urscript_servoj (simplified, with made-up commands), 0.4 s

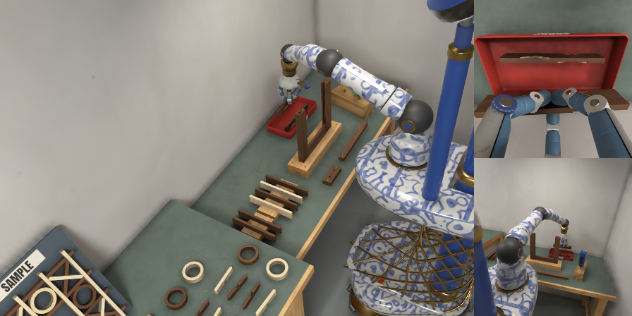R joints 3 66 -35 59 39 61 -95, 660 -195 114, 8 0 -100, 53 85 5, 7, tips 0 -11 144, 7 1 143, -14 8 147. Torso joints 537. Base. Camera -239 1208 1395, 49 -53 -69, -82 -55 -15
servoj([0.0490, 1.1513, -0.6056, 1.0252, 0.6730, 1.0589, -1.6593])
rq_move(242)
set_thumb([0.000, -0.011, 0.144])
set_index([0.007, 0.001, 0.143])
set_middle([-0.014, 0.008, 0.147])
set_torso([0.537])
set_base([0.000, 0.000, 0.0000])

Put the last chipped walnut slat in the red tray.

servoj([0.0771, 1.2513, -0.5452, 1.0343, 0.7071, 0.9269, -1.6839])
rq_move(255)
set_thumb([0.000, -0.008, 0.143])
set_index([0.002, 0.002, 0.140])
set_middle([-0.004, 0.002, 0.141])
set_base([0.000, 0.000, 0.0004])
